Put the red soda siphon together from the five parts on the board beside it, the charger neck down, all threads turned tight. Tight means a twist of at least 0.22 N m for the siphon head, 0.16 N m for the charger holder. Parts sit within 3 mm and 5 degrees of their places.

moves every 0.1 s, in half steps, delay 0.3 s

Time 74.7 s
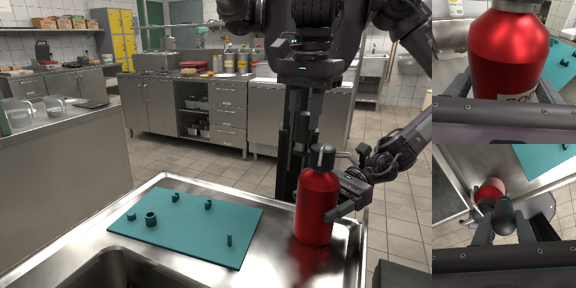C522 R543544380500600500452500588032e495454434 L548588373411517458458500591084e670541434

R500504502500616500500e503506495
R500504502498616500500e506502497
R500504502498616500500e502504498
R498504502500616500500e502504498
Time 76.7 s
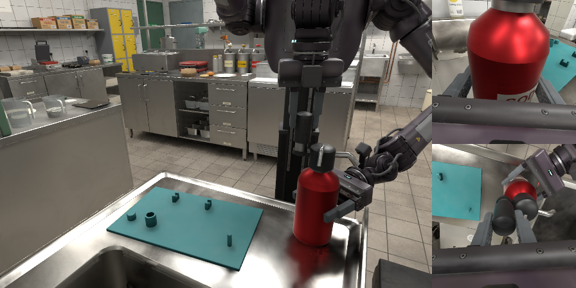C522 R543544380500600500598500482034e494455434 L548588373411517458458500591084e670541434

R499500504500402500500e517476505
R498498502500388500500
R498498502498384500500
R499500504498384500500e521474507
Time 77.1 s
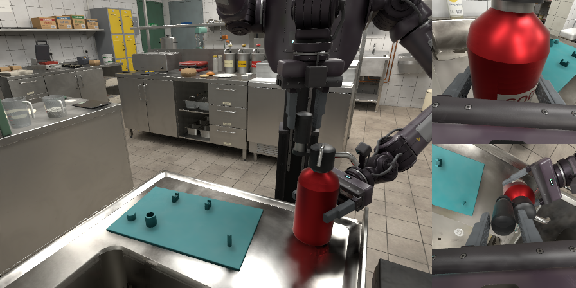C522 R543545380500600500598500521042e496452434 L548588373411517459458500591084e670541434

R499498504500386502500
R500498502500386500500
R500498502500386500500e524476508
R499498504500386500500
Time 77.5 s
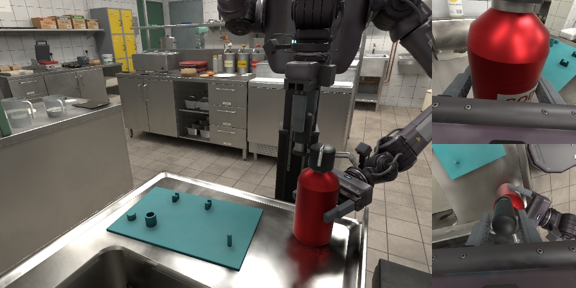C522 R543545380500600500546500589042e500446437 L548588373411517459458500591084e670541434

R499498504500386500500e510492502
R499500504500386500500e502504498
R498500502500386500500e501506496
R498498502500386500500e504502497
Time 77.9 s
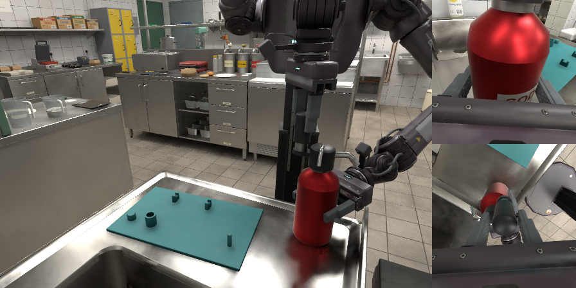C522 R544545380500600500462500593042e504442438 L548588373411517459458500591084e670541434

R498498502500386500500e503502495
R499498504500386500500e503502495
R501500504500384500500e501504496
R498500502500384500500e504504497
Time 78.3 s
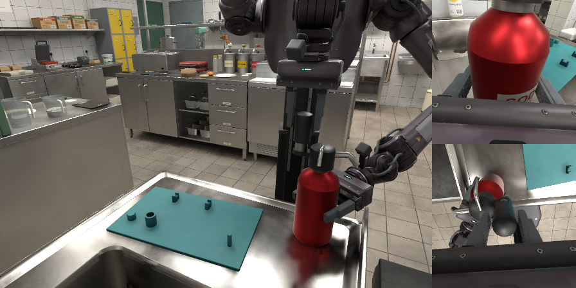C522 R543545380500600500405500531042e504442438 L548588373411517459458500591084e670541434

R498498502500384500500e504504497
R498498502500386500500e504502497
R499498504500386500500e501504496
R499498504500386500500e504502497
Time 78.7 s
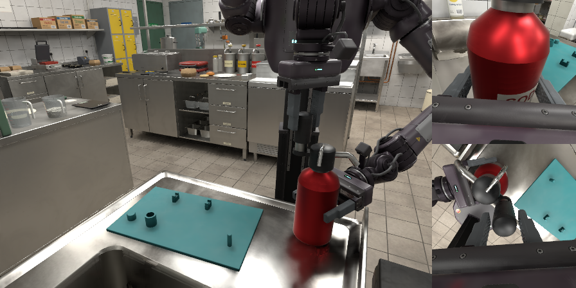C522 R543545380500600500416500446042e504442438 L548588373411517458458500591084e670541434

R499498504500386500500e504502497
R498498502500386500500e506502497
R500500502502392500480
R500500502500424500500
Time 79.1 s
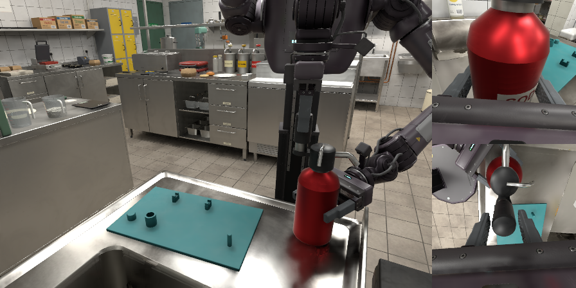C522 R543545380500600499487499401042e504441439 L548588373411517458458500591084e670541434

R498498502500462500500
R499498504500500500500
R499498504500530500500
R499498504500568500500
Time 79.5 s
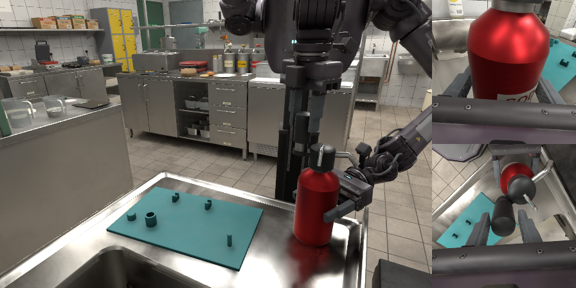C522 R544545380500600500551500414036e506439440 L548588373411517459458500591084e670541434

R498498502500600500500
R498498502500612500500
R499498504498614500500
R499498504498614500500
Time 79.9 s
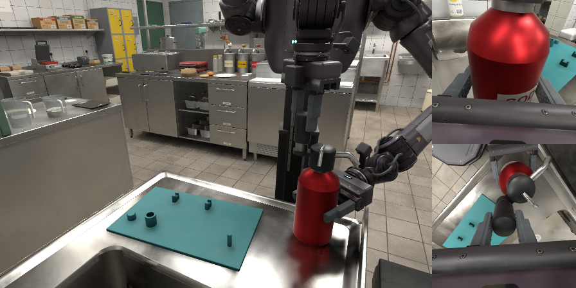C522 R544545380500600500519500402033e503443438 L548588373411517459458500591084e670541434

R498498502500616498500
R498498502500616498500
R500498502498614500500
R501498504498614500500e491524491
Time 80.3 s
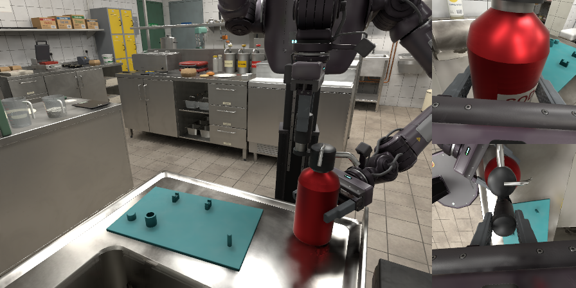C522 R544545380500600500437500422033e498449435 L548588373411517459458500591084e670541434

R498498502498616500500e497510496
R498498502498614500500e502504498
R500498502498614500500e504500497
R500498502498616500500e504500497
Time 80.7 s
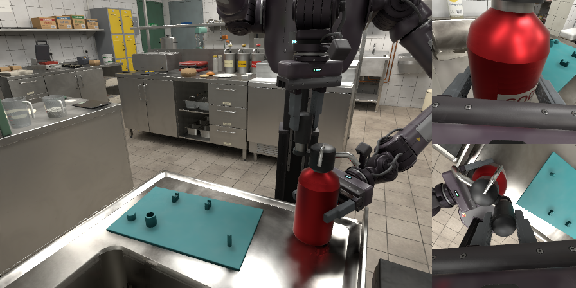C522 R543545380500600500400500499033e496454434 L548588373411517458458500591084e670541434

R498498502498614500500e504502497
R498498502498614500500e504500499
R498498502498616500500e502504498
R499498504498616500500e504500497
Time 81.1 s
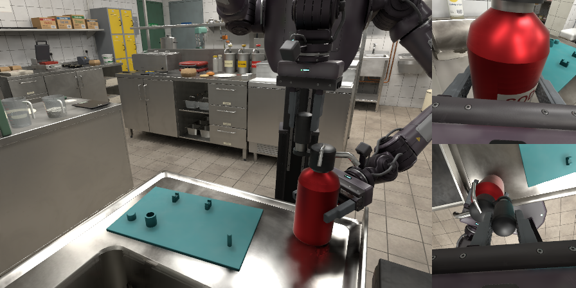C522 R544545380500600500435500576033e495454434 L548588373411517458458500591084e670541434

R498498502498616500500e504502497
R498498502500614500500e506502497
R498498502500614500500e506500497
R501498504498614502500e503504495
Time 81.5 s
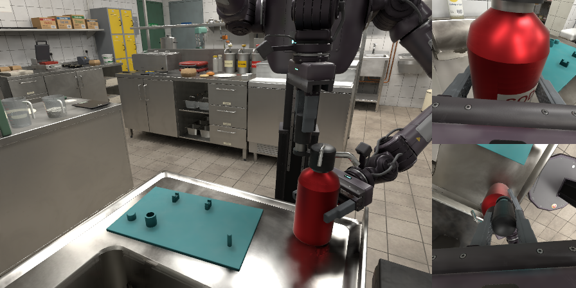C522 R544545380500600500516500599033e495454434 L548588373411517458458500591084e670541434

R499498504498614500500e506500497
R498498502500616500500e504504497
R498498502500610500510
R498498502500576500500
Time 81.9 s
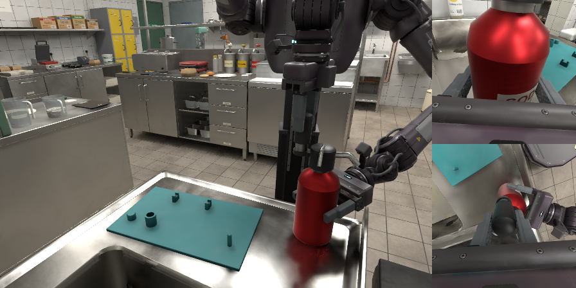C522 R544545380500600500586500551033e495454434 L548588373411517458458500591084e670541434

R499498504500540500500
hold
R499500504500504500500
hold
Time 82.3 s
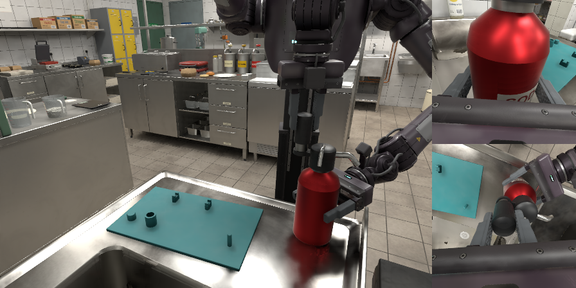C522 R543545380500600500599500486042e494457433 L548588373411517459458500591084e670541434

hold
hold
hold
hold
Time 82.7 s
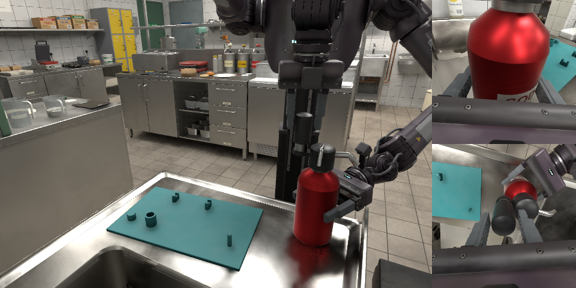C522 R543545380500600500598500482043e494457433 L548588373411517458458500591084e670541434

hold
R497500505
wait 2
R499498504
hold
R499498504500498500500
R499498504500486500500
R499500504500468500500
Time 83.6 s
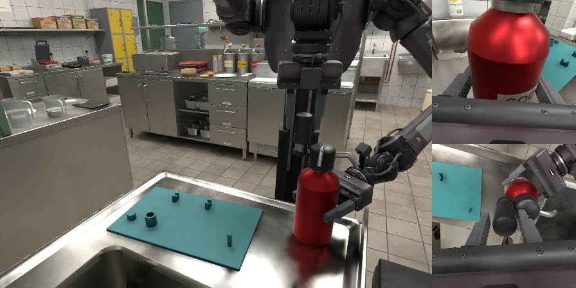C522 R543545380500600500598500482043e494457433 L548588373411517458458500591084e670541434

R501500504500434500500e512482502
R500498502500404500500
R498496502500390500500
R498498502500386500500e517474507
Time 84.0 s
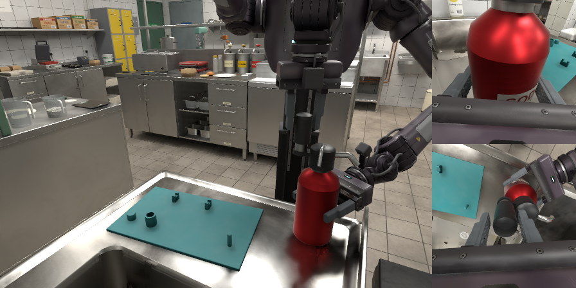C522 R543546380500600500600500510043e495455434 L548588373411517458458500591084e670541434

R498500502500384500500
R499498504500384500500e520472509
R499498504500386500500
R498498502500386500500e524474508
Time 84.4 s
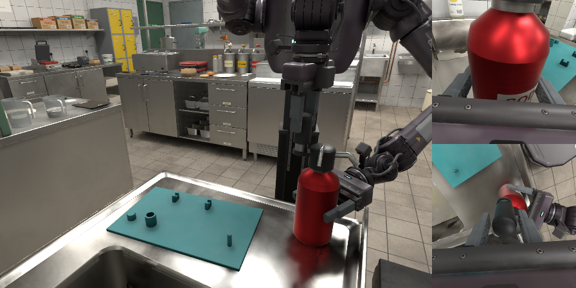C522 R543545380500600500558500582043e498449435 L548588373411517458458500591084e670541434

R498498502500386500500
R499498504500386500500
R499500504500386500500e509494503
R498498502500386498500e500504498
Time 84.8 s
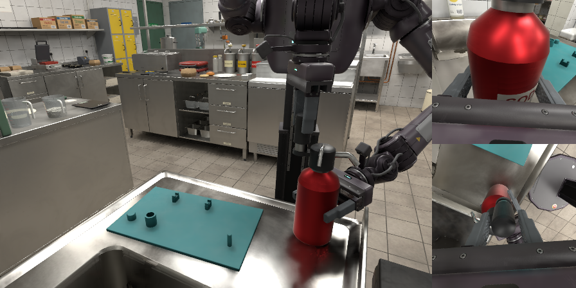C522 R543545380499600500474500597043e502443438 L548588373411517458458500591084e670541434

R498498502500386498500e499506496
R498498502500386500500e501506496
R499500504500386500500e503504495
R499500504500386500500e504502497
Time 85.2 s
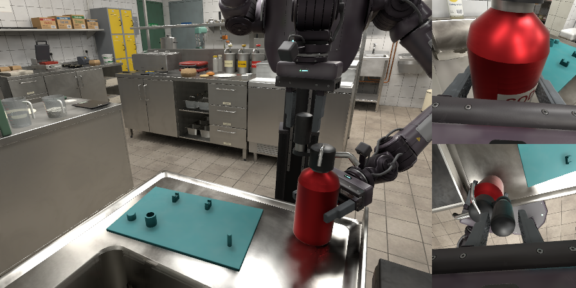C522 R543545380500600500410500543043e503442438 L548588373411517458458500591084e670541434

R498498502500384500500e504502497
R498498502500384500500e501504496
R498498502500386500500e504502497
R499500504500386500500e506500499
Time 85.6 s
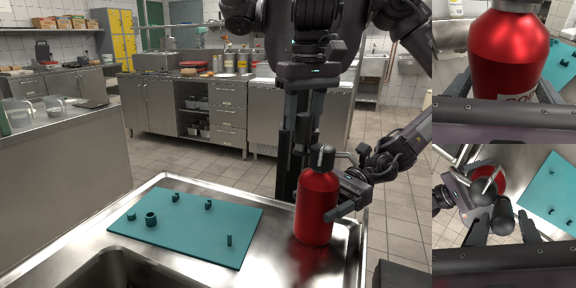C522 R543545380500600500409500458043e503442438 L548588373411517459458500591084e670541434

R501498504500386500500e504502497
R501498504500386500500e499506494
R498498502500386500500e501504496
R498500502500388500479e506502497
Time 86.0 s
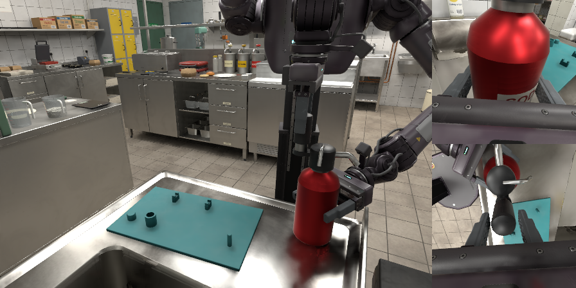C522 R543545380500600500474500403043e504442439 L548588373411517458458500591084e670541434

R499498504500420500500
R499498504500460500500
R499498504500496500500
R498500502500526500500
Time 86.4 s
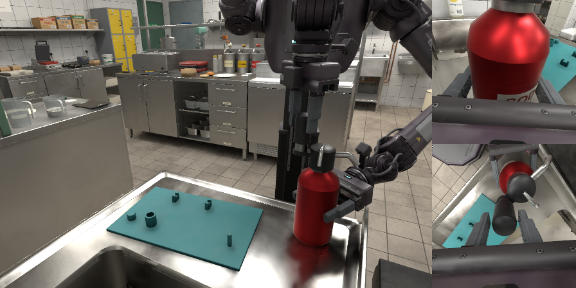C522 R543545380500600500548500412043e504441439 L548588373411517458458500591084e670541434

R496500503500566500500
R497500505500598500500
R497500505500612500500
R496500503500614500500
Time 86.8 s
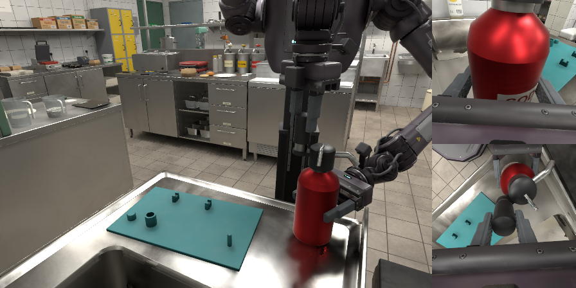C522 R543545380500600500530500405033e503443438 L548588373411517459458500591084e670541434

R498500502498614500500
R498500502498616500500
R498500502498616500500
R496500503498614500500
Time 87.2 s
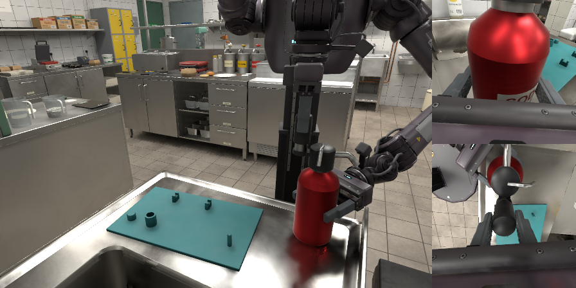C522 R543545380500600500448500415033e498449436 L548588373411517459458500591084e670541434

R496500503498614500500e497512494
R498500502498616500500e504502497
R498500502498614502500e508498499
R498500502498614502500e506502497
